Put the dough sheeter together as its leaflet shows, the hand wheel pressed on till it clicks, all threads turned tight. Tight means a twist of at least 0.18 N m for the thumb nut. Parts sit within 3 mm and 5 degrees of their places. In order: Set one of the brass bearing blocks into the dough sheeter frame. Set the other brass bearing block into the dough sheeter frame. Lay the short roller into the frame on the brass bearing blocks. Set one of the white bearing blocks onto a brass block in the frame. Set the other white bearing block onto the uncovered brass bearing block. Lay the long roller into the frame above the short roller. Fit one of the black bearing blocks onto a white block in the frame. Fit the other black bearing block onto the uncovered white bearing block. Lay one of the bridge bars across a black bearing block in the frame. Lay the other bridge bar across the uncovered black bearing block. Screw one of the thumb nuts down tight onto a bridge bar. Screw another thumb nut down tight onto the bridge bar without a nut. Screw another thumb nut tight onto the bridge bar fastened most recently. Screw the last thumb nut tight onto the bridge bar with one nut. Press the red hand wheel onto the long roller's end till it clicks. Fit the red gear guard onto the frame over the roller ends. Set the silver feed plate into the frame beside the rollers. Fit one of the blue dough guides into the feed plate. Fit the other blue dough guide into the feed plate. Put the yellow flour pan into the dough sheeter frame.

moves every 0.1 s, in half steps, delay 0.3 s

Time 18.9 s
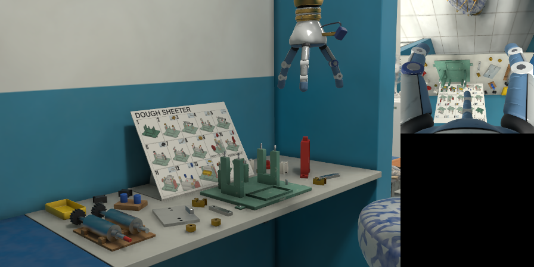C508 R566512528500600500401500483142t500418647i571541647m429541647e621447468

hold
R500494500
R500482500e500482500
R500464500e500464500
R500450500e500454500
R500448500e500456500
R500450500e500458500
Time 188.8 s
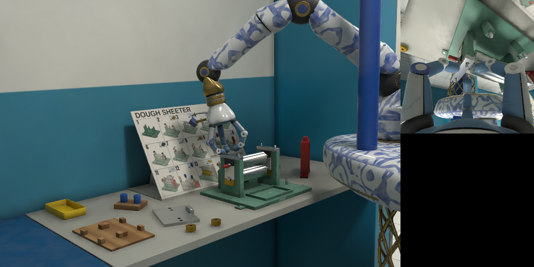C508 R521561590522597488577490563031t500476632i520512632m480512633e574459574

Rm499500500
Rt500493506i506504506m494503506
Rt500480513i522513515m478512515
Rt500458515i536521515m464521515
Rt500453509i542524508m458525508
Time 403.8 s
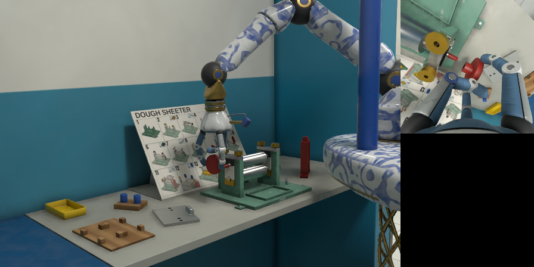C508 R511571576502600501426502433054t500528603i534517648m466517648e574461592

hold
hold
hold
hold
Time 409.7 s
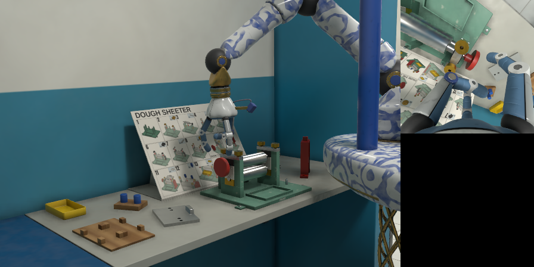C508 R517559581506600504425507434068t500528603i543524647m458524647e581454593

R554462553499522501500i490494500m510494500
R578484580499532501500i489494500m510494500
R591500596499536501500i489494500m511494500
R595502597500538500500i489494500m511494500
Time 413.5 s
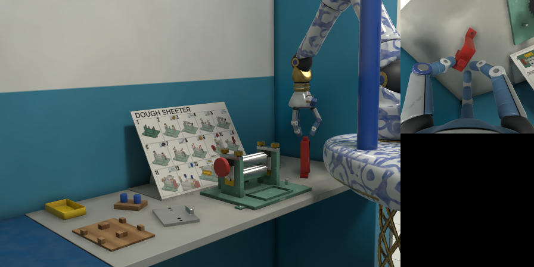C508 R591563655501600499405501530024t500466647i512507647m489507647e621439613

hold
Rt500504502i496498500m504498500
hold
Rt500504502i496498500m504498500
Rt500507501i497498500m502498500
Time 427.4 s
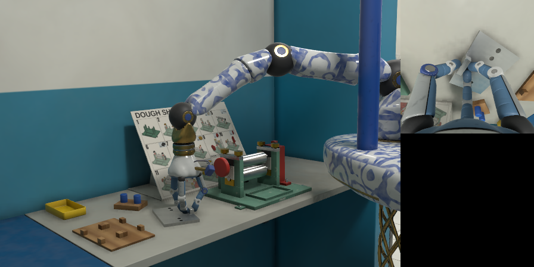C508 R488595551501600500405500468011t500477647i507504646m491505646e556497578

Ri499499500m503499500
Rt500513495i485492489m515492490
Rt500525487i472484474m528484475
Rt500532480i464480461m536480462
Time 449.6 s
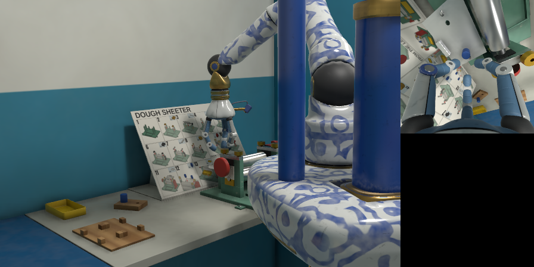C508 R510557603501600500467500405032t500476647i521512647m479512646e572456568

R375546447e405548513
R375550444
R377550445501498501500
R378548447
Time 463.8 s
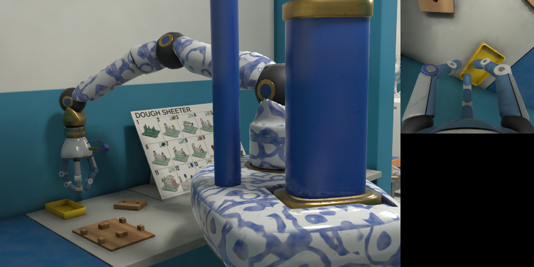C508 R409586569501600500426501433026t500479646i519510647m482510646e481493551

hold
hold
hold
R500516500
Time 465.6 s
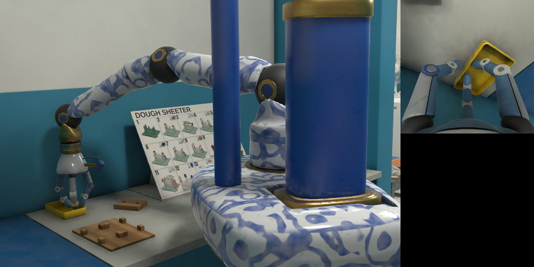C508 R408595568501600500426501433021t500481646i516509647m484509647e479498551

Rt500504500i495498500m504497500
Rt500504500i495498500m504497500
Rt500504500i495497500m504497500
Rt500504500i495497500m505497500
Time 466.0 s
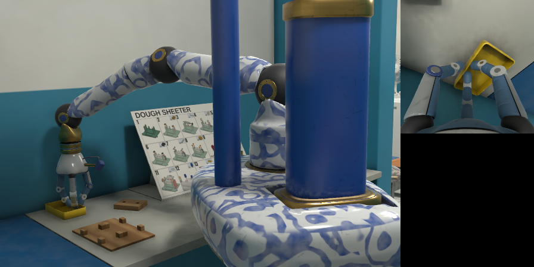C508 R408595568501600500426501433012t500486646i512507647m488507647e479498551

Rt500499500i495497500m500500499
Rt500503499i497497498m504498498
Rt500507496i493494494m508495494
Rt500512494i489492491m513492492
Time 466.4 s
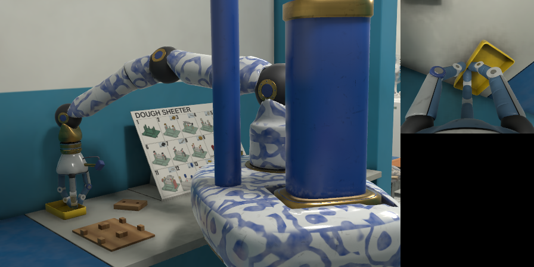C508 R408595568501600500426501433004t500489647i508505648m492505648e479498551

Rt500512494i488492491m513492492
R500498500m512492493
Rm511492493
Ri489492492
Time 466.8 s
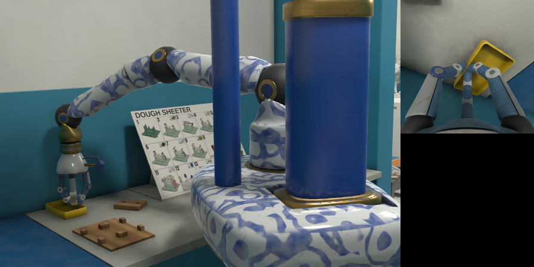C508 R408595568501600500426501433001t500490646i506504646m494504646e479498551

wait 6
R500492500
R504462501500502500500
R514430503500504500500
R554420505500516500500i490491492m510491493
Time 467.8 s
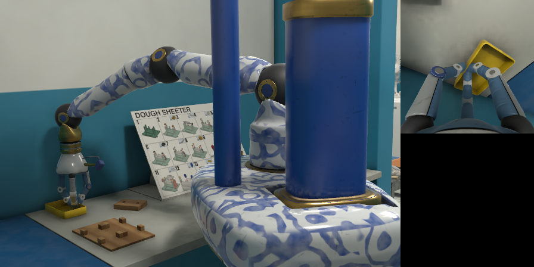C508 R408595568501600500426501433000t500490646i506504646m494504646e479498551

R595428509500528500500e579392531
R623442512499536501500
R633454514497540500500
R639460513497542500500
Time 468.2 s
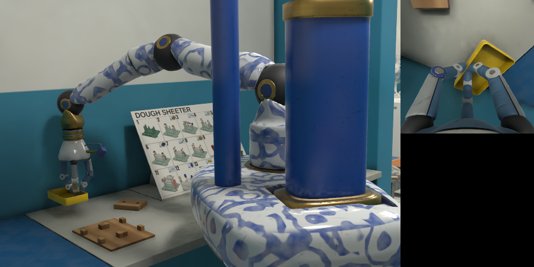C508 R418580569500600501419501441000t500490646i506504646m494504646e489481554

R637462515499542499500
R637460515497542497500
R636460513496542499500
R636462513497542500500
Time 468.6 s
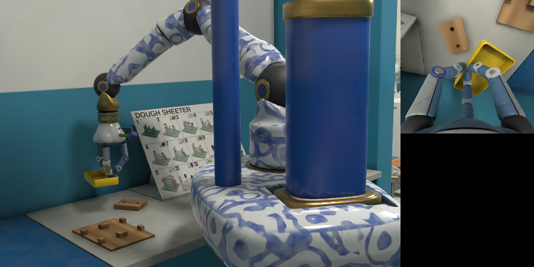C508 R445571572499600501406499467000t500490646i506504646m494504646e509460555

R639462513499542499500
R637462515499542499500
R637460515499542499500t500511494i490491493m509490493
R637460515499542499500
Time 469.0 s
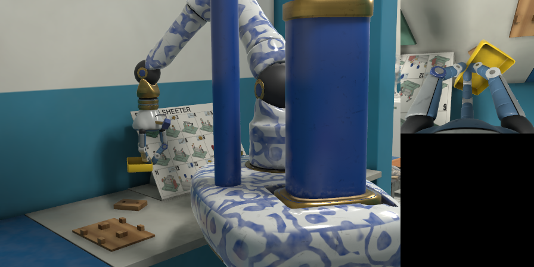C508 R470564574498600500400498492000t500490646i506504646m494504646e528445547

R639460513499542499500
R637462515500542500500i488493491m512493492
R639460513500542500500
R637460512499542499500
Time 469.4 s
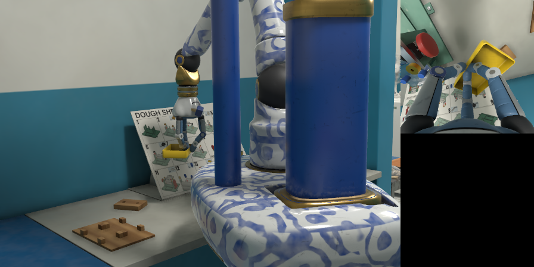C508 R498556577498600500402498522000t500490646i506504646m494504646e542436534

R636460511499542499500
R639462508500542500500
R636468502500540500500t500510495i488492492
R616512497499534499500
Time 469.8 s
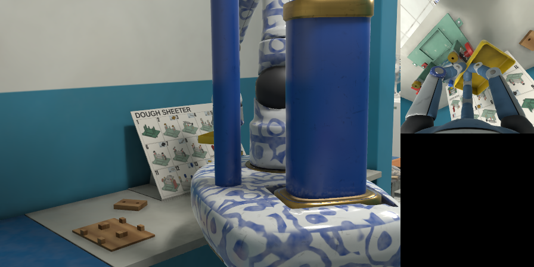C508 R526548579497600501413497550000t500490646i506504646m494504646e547431520

R590564494499526499500
R558608495500516497500
R530628496501508499500
R510638499501504499500
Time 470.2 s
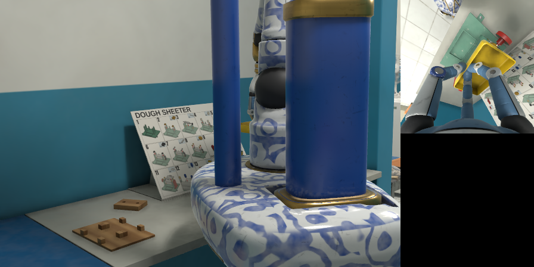C508 R553549579497600501430497572000t500490646i506504646m494504645e552431519

R503634500
R500612500
R499580499
R499544499
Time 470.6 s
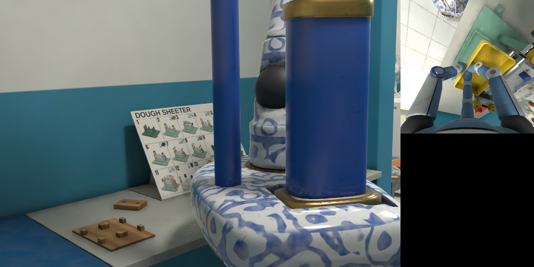C508 R557573578497600501434497575000t500490646i506504646m494504645e561441541

R500516500
hold
hold
hold
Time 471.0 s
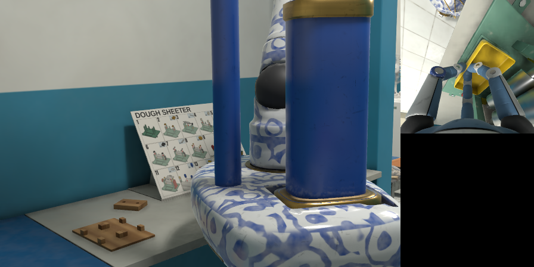C508 R557587578498600501434497575000t500490646i506504646m494504645e560448550

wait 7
R497498500
hold
hold
hold
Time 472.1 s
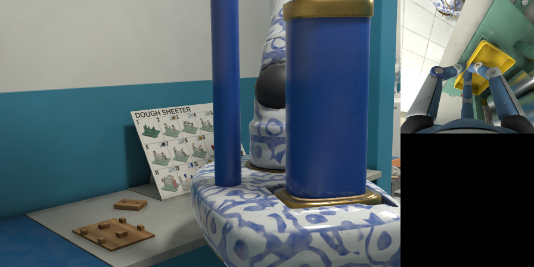C508 R557587578498600502434497575000t500490646i506504646m494504645e560448550

R500500500
R497502503500502497500
R494504506501504496500
R494506506501502496500
R497510503
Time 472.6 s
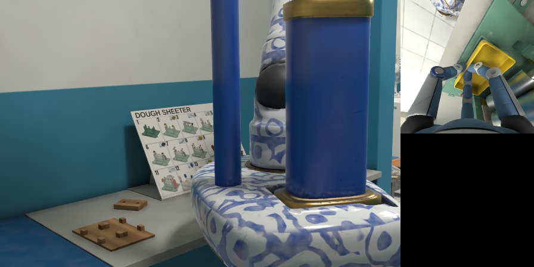C508 R556587579499600502434498575000t500490646i506504646m494504645e559448551

R500510500
R500510500
R500512500
R500512500
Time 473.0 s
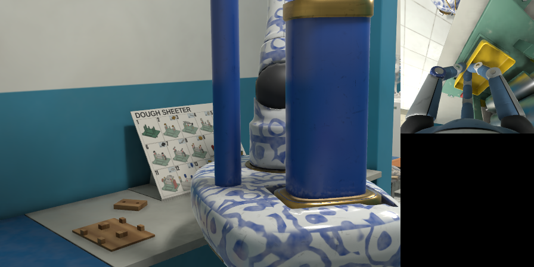C508 R556589579500600502435499576000t500490646i506504646m494504645e556449553

R500512500
R500500500
hold
hold
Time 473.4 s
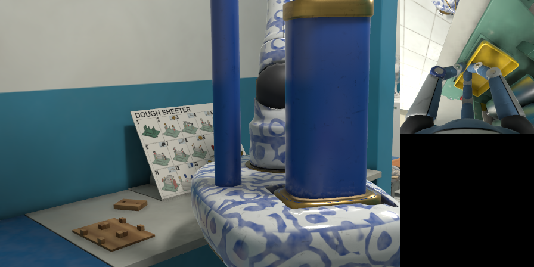C508 R556591579500600502434498575000t500490646i506504645m495504645e556450555

hold
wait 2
R499498499
R499492499
R499486499
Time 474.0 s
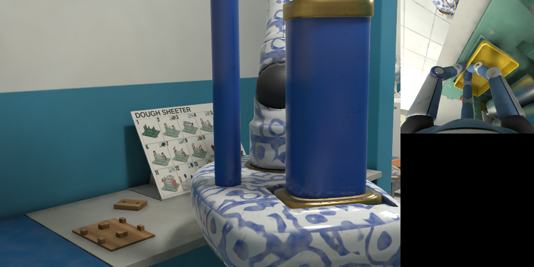C508 R556591579500600502434499576000t500490646i506504645m495504645e556450555

hold
R500496500
hold
hold
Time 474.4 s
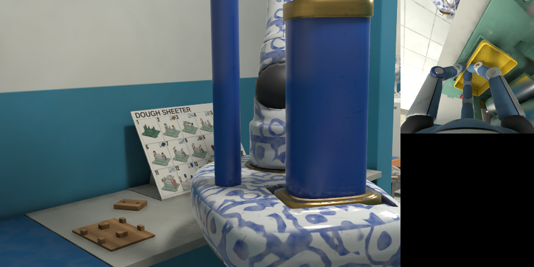C508 R556589579500600502434499576000t500490646i506504646m495504645e556449553

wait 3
R500500500500500497500
R500500500497502494500
R500500503496502490500
R500500503496502490500
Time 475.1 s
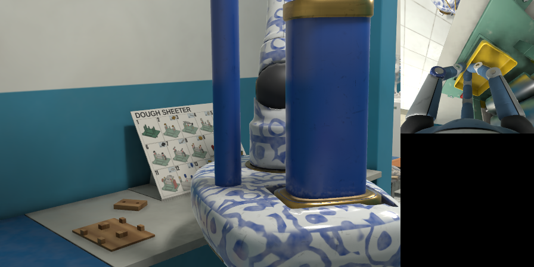C508 R556589579501600502434499575000t500490646i506504646m495504645e555449553

R499502501497502492500
R500506500
R500508500
R501510499
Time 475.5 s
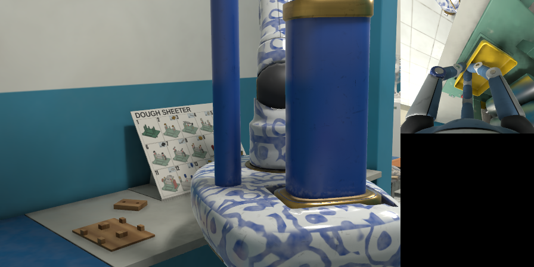C508 R556589579507600500436505576000t500490646i506504646m495504645e549449555

R500510500
R500512500
R500510500
hold
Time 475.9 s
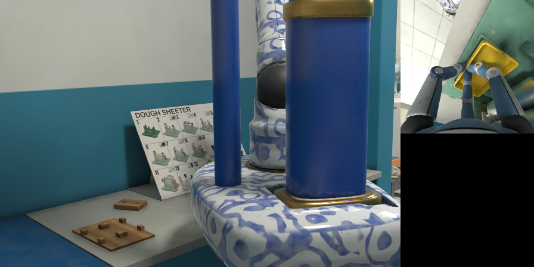C508 R556592579508600499436505577000t500490646i506504646m495504645e548451556

R500500500
hold
R500500500
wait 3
Rt500505497i494496496m506496496
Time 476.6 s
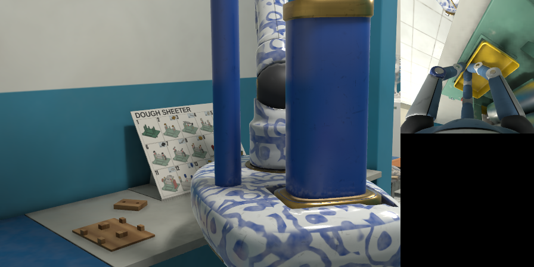C508 R556592579508600499436505577003t500488647i507505646m493505646e548451557

Rt500499500i499500500m501500500
Ri501500500m499500500
Rt500499500i501501500m499501500
Rt500498500i502501500m498501500
Rt500497500i502501500m498501500
Rt500496500i503502500m497502500
Ri504502500m496502500
Rt500499500i504502500m496502500
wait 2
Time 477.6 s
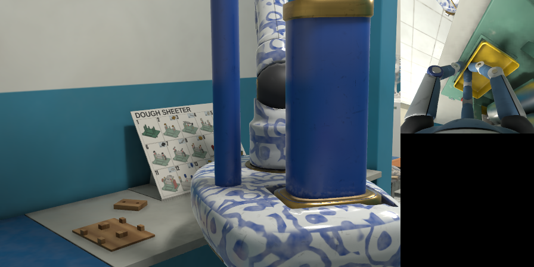C508 R556592579508600499436506577009t500484647i510506646m491507646e548451557

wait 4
R501498499i501500501
R503498497
R504500496
R504500496m499500501
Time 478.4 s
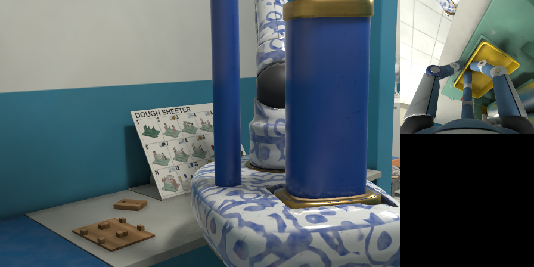C508 R556592579508600499436505577014t500484647i512508646m488508646e548451557

R503500497
R503500497
hold
hold
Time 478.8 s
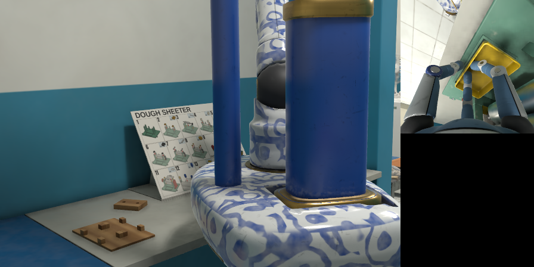C508 R557592578508600499436505577015t500484647i513508647m487508646e548451557

Rm500499500
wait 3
Rm499498500
R501500499
Ri501499499m499498499
hold
hold
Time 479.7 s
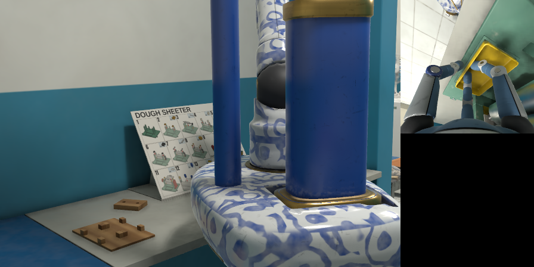C508 R557592578508600499436505577016t500484647i513508647m487508647e548451557

hold
R499500501
R497500503
R497500503
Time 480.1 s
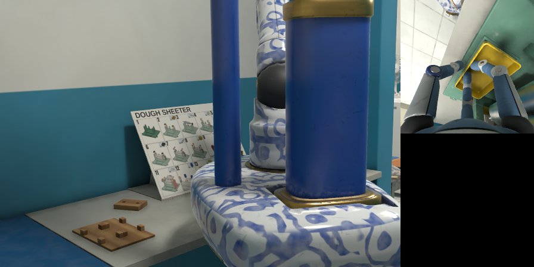C508 R557592578508600499436505577016t500484647i514508646m486508646e548451557

R499500504i500500501m500499501
hold
Rm501501501
hold
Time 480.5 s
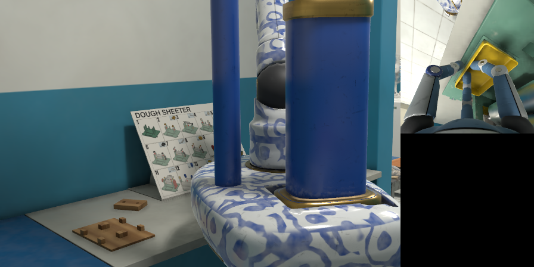C508 R556592579508600499436506577016t500484647i514507646m486507646e548451557

Rm500501500
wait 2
R500470500t500495500i504503500m496502500
R500438500t500489500i509506500m491505500
R503414494t500489500i510506500m490506500
R504406493i507504500
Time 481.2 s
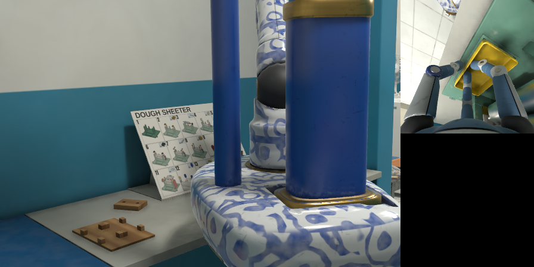C508 R556590579508600499436506577017t500483647i515508647m486508647e548450555

R507400493m496502500
R508400491
R508414491497500500500
R506434494
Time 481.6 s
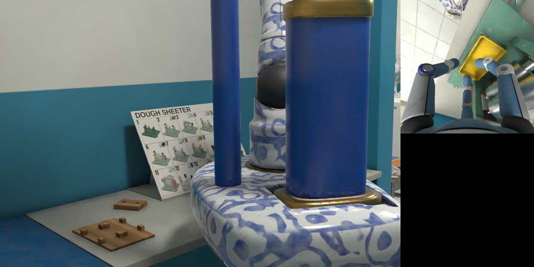C508 R557574578508600500436505576038t500473647i523513647m477514647e551438538

R503462497
hold
hold
hold
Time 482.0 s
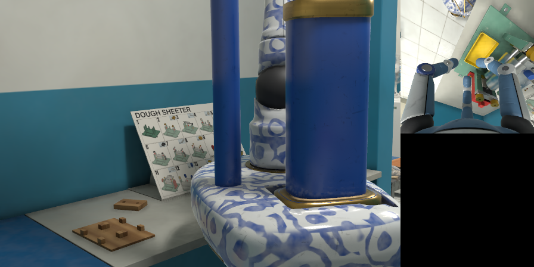C508 R558558577508600499436506577039t500472647i524514647m476514647e550433525

hold
hold
hold
hold
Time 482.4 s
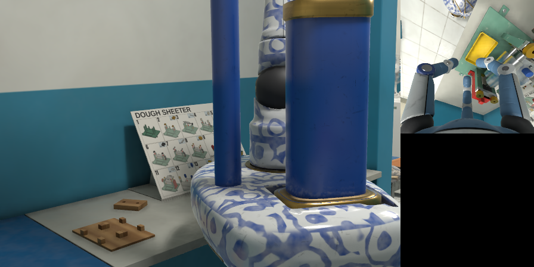C508 R558557576508600499436506577039t500472647i524514647m476514647e550433525

hold
hold
hold
hold
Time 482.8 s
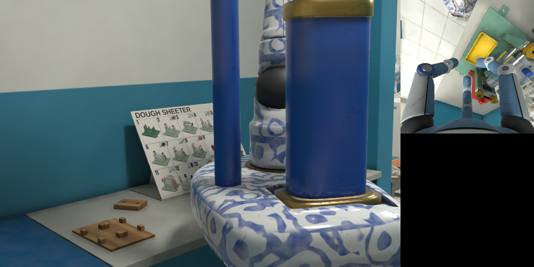C508 R558557577508600499436506577039t500472647i524514647m476514647e550433525

hold
hold
hold
hold
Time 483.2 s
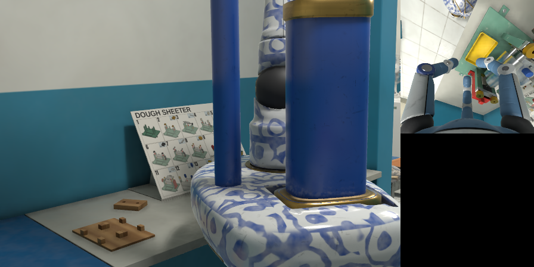C508 R558557577508600499436506577039t500472647i524514647m476514647e550433525

done
